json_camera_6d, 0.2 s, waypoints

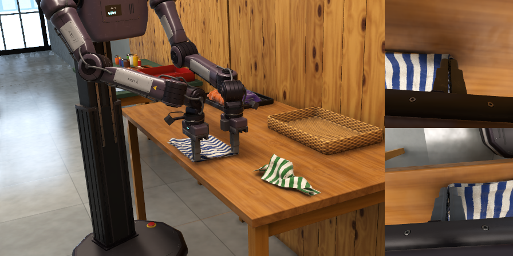R 14 97 1561, 6 95 30, -41 -26 88, 3. L 148 74 1603, 7 95 30, 40 25 -88, 2. Base. Camera 588, -6 -95 -30
{"right": {"position": [0.014, 0.097, 1.561], "rotation": [-0.911, 0.177, -0.372, -0.408, -0.255, 0.877], "gripper": 0.003}, "left": {"position": [0.148, 0.074, 1.603], "rotation": [0.914, -0.180, 0.364, 0.400, 0.249, -0.882], "gripper": 0.002}, "base": [0.000, 0.000, 0.000]}

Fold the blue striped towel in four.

{"right": {"position": [0.014, 0.098, 1.561], "rotation": [-0.911, 0.177, -0.373, -0.408, -0.256, 0.876], "gripper": 0.003}, "left": {"position": [0.148, 0.076, 1.604], "rotation": [0.914, -0.179, 0.364, 0.400, 0.250, -0.882], "gripper": 0.002}, "base": [0.000, 0.000, 0.000]}
